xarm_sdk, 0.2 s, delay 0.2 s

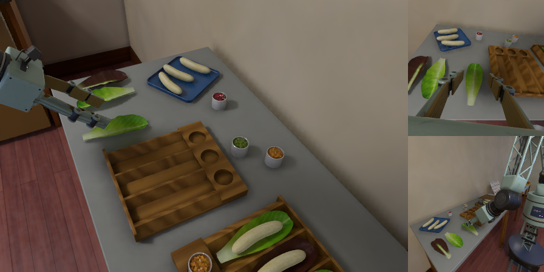R 733 -402 101, -8 -72 -69, -100 9 2, 80. Base. Camera 40 -344 689, 60 -34 -73, -46 -89 4
arm.set_servo_cartesian([733.1, -402.4, 101.4, 178.4, -46.6, -93.8])
arm.set_gripper_position(384)
base.move(0.0, 0.0, 0.0)

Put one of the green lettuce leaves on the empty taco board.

arm.set_servo_cartesian([736.0, -401.4, 97.2, 179.6, -47.5, -94.7])
base.move(-0.1, 0.0, 0.0)
